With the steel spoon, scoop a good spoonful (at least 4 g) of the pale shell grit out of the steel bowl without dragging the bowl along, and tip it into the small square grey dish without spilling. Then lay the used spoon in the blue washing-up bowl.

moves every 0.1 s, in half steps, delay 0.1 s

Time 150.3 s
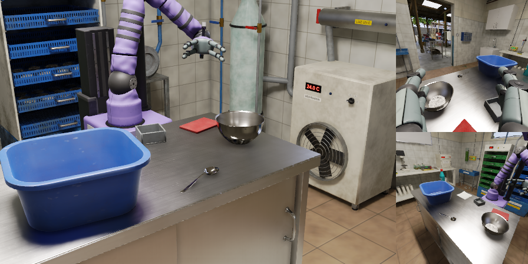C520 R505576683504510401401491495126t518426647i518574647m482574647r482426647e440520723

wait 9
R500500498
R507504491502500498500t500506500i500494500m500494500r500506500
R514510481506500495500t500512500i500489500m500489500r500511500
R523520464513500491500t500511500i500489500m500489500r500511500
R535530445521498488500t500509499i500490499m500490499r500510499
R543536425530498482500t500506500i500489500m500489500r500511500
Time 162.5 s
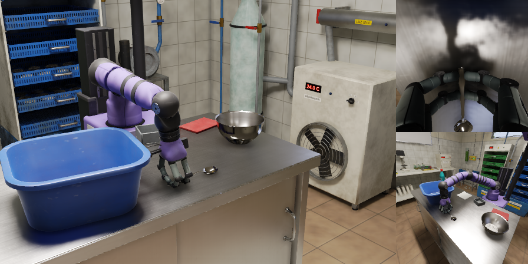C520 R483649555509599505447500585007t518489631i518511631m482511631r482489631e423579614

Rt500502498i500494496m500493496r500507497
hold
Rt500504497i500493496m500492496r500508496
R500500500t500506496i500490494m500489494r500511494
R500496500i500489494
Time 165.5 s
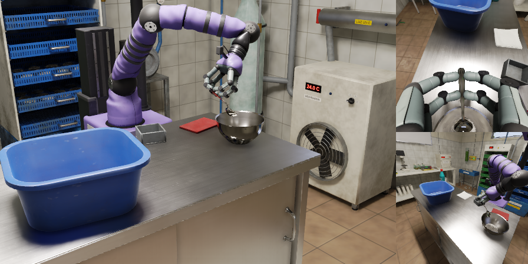C520 R513598615452574453429498570007t518488630i518511630m482510631r482490631e461540653

R498500500i500489493r500511495
R500502502500498502500
R506510504496498504500e513502509
R511522511489498507500e525508512
R518536520483496513500
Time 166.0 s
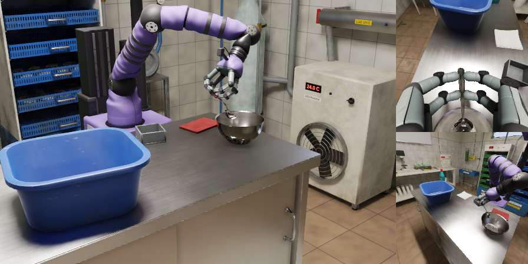C520 R514600616450570449428499569007t518488630i518511630m482510631r482490631e464541654

R522546524479496516500
R522548522479496516500
R518546520483496513500
R511544511491498507500
R505540506
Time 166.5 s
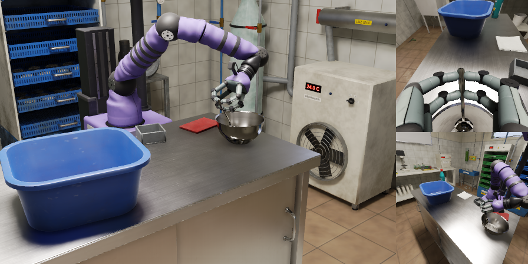C520 R519613621444554438426500567007t518488630i518511630m482510631r482490631e476549656

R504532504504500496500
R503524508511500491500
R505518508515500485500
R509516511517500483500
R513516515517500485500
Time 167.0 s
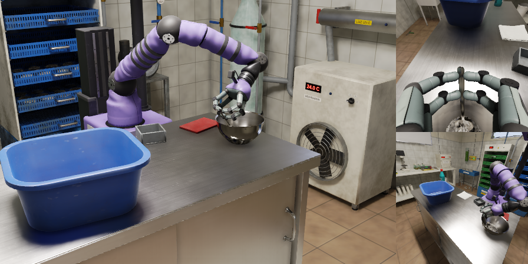C520 R521620623449565444426500567007t518488630i518510629m482509630r482490632e475550654

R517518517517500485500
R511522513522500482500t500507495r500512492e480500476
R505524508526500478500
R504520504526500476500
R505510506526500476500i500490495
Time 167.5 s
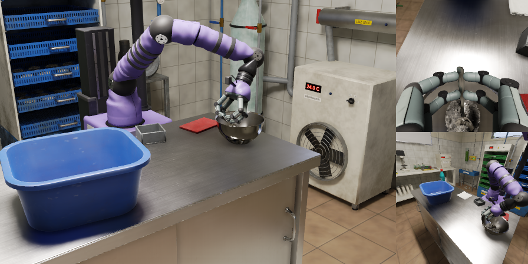C520 R524627627465585461426500567005t518488630i518509628m482508629r482490632e468549648

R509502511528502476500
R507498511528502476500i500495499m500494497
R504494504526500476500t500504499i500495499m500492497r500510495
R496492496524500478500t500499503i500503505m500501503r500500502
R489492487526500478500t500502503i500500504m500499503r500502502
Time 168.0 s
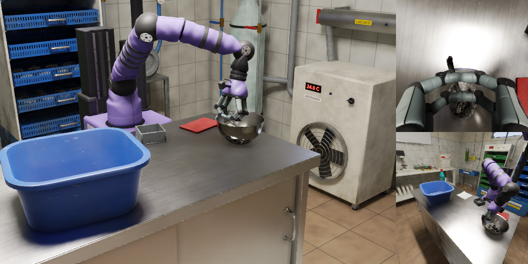C520 R526626629484597482426500568000t518492629i518505628m482506629r482494630e455546642

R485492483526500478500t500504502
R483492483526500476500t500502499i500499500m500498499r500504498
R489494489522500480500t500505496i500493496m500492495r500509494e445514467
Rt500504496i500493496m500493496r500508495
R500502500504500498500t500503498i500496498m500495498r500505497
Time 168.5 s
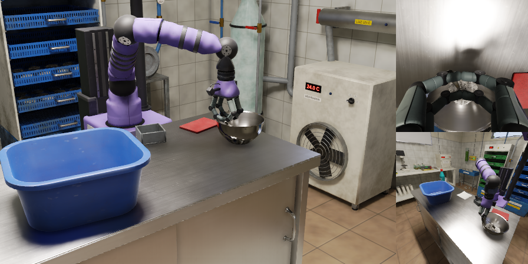C520 R523625626501600501426500568000t518493631i518505630m482506630r482494631e441548634

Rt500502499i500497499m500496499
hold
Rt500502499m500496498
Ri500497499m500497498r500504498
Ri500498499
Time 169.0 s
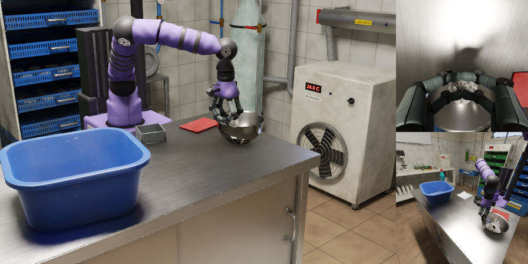C520 R523625626501600502426500568000t518493631i518505630m482506631r482494631e441548634

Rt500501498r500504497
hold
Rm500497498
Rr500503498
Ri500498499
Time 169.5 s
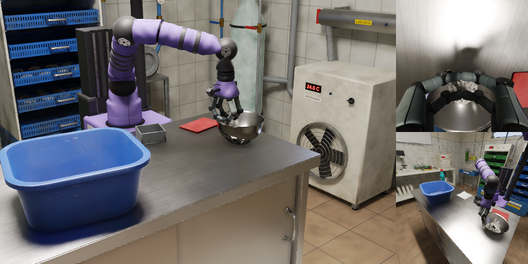C520 R523625626501600502426500568000t518492630i518505630m482506630r482494631e441548634

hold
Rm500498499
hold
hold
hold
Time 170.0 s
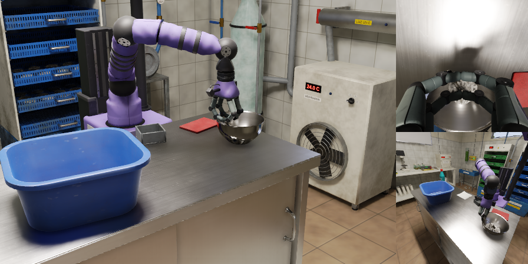C520 R523625626501600502426500568000t518492630i518505630m482506630r482494631e441548634

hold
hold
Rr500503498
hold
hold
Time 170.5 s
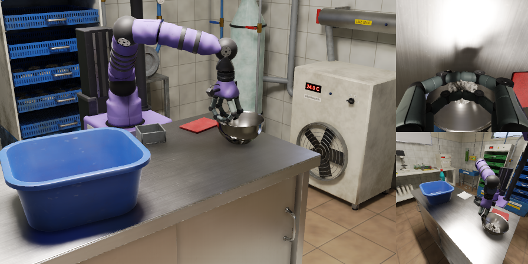C520 R523625626501600502426500568000t518492630i518505630m482506630r482494631e441548634

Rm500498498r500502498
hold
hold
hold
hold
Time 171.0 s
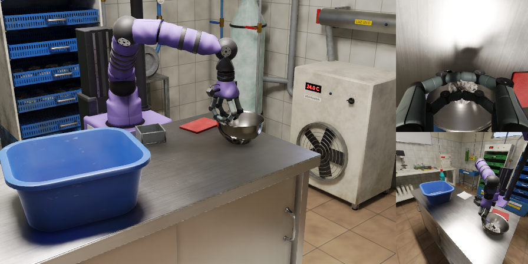C520 R523625626501600502426500568000t518492630i518505630m482506629r482493630e441548634

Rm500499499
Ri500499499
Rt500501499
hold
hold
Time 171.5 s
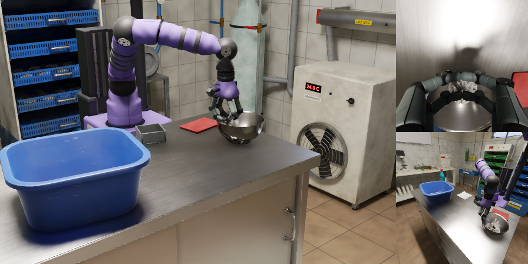C520 R523625626501600502426500568000t518492630i518505630m482507629r482493630e441548634

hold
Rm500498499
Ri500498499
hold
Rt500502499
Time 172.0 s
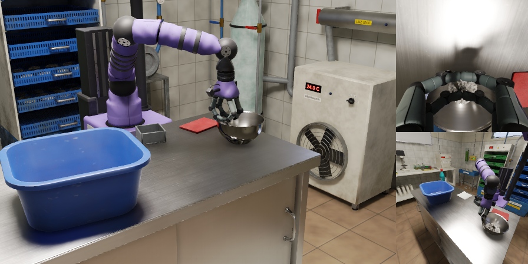C520 R523625626501600502426500568000t518492630i518505630m482507629r482493630e441548634

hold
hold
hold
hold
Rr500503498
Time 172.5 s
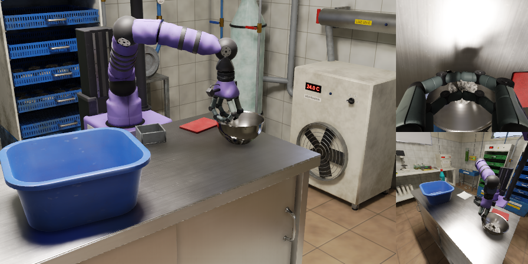C520 R523625626501600502426500568000t518492630i518505630m482507629r482493630e441548634

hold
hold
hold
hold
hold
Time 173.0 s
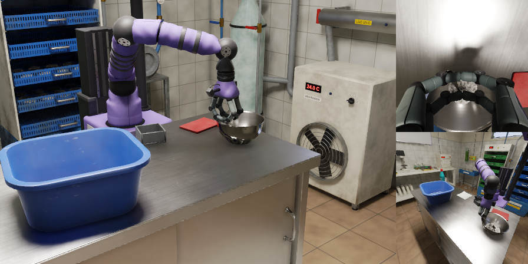C520 R523625626501600502426500568000t518492630i518505630m482507629r482494630e441548634

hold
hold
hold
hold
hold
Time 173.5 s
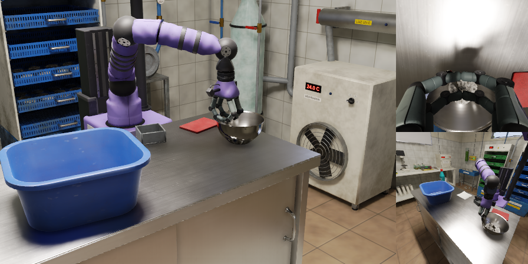C520 R523625626501600502426500568000t518492630i518505630m482507629r482494630e441548634

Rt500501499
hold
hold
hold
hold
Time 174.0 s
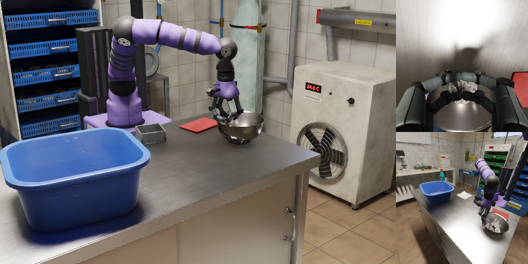C520 R523625626501600502426500568000t518492630i518505629m482507629r482494630e441548634

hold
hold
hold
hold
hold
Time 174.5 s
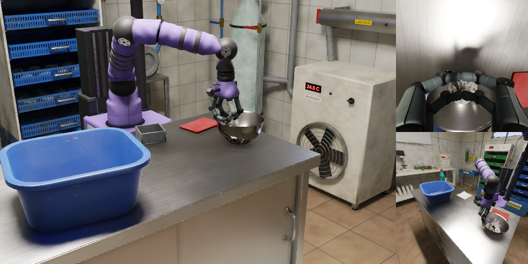C520 R523625626501600502426500568000t518492630i518505629m482507629r482494630e441548634

R500494500t500502499
R500490500
R502488500496498504500t500499500i500502500m500501500r500499500
R504486500489496509500t500493500i500508501m500508501r500492500
R510488503481494514500t500490501i500512501m500512501r500487500
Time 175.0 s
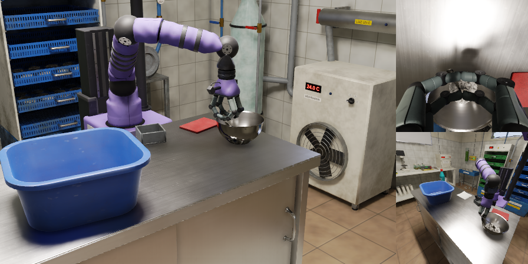C520 R524623626498600498425500566002t518490630i518508630m482509630r482492630e443547636

R510494501472492518500
R512500499470492522500t500496500r500494500
R512500499468492523500m500502500
R512502499468492523500r500500501
R510502501470492524500m500499500
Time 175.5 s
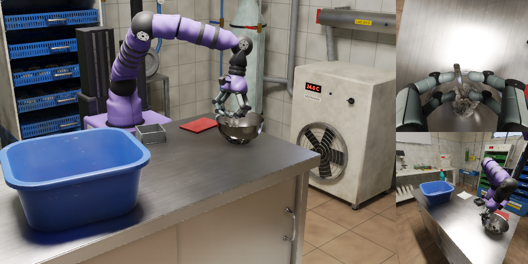C520 R527622625477592468420501560020t518482630i518517631m482518630r482481631e458546645

R506504503470490522500t500501500r500501500
R504504502472492520500r500501500
R502502502481494514500i500499500m500499500r500502500
R502502502489496509500r500501500
R500500502494498503500
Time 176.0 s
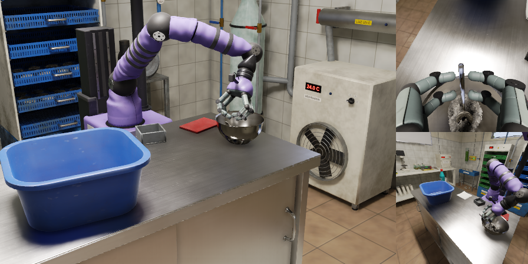C520 R527623625467580450416500555018t518483630i518517631m482517630r482483631e468547650

hold
hold
hold
hold
R500500500
